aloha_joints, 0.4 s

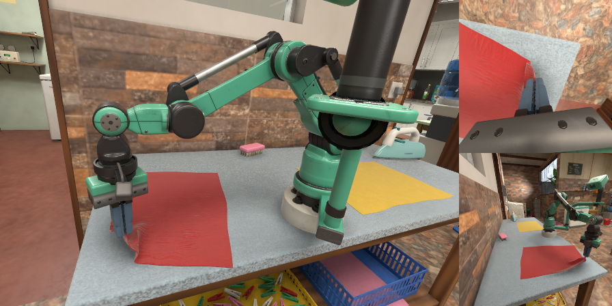R joints -48 47 120 0 91 72, 281 307 63, -1 -2 -100, 41 91 -2, 2. Camera 18 530 317, 35 -87 -34, -91 -40 9
[-0.835, 0.818, 2.089, -0.009, 1.591, 1.258, 0.03]

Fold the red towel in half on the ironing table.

[-0.869, 0.570, 2.064, -0.010, 1.586, 1.557, 0.06]
